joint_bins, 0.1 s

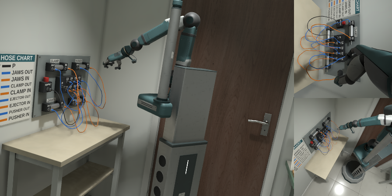R joints -34 -12 138 5 -50, 425 231 417, 56 -17 -81, 30 95 0, 25, tips 17 19 107, 17 74 108, 7 43 74. Torso joints 746. Base. Camera -1251 1144 602, 79 -58 -18, -56 -81 15

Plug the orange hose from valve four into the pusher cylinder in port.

done
